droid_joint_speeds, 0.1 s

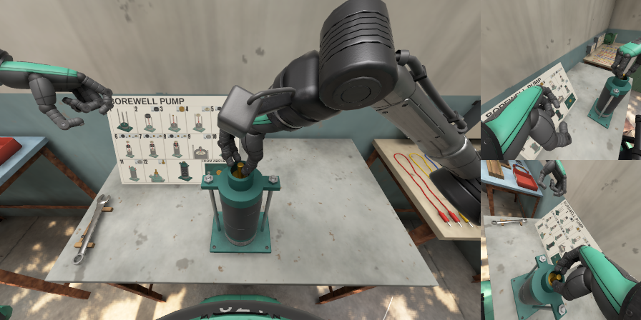R joints 66 34 -50 137 65 -96 48, 317 1 308, -6 6 -100, 77 64 -1, 18, tips 15 31 124, 24 63 125, 6 64 125, -10 40 66, -22 39 59. L joints 34 75 -12 102 119 -82 -3, 406 290 334, -32 -44 -84, -82 58 1, 18, tips 17 -24 107, 17 -70 108, 6 -44 74, -10 -40 66, -21 -39 60. Torso joints 338. Base. Head 0 45. Camera 99 0 554, 68 0 -74, 0 -100 0

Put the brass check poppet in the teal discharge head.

[0.17, -0.07, 0.16, -0.07, 0.22, -0.15, 0.02, 0.82, 0.000, 0.000, 0.000, 0.000, 0.000, 0.000, 0.000, 0.000, 0.000, 0.000, 0.000, 0.000, 0.000, 0.000, 0.000, -0.01, 0.01, 0.00, 0.00, 0.00, 0.00, 0.00, 0.81, 0.000, 0.000, 0.000, 0.000, 0.000, 0.000, 0.000, 0.000, 0.000, 0.000, 0.000, 0.000, 0.000, 0.000, 0.000, 0.000, 0.000, 0.000, 0.00, 0.00, 0.00]
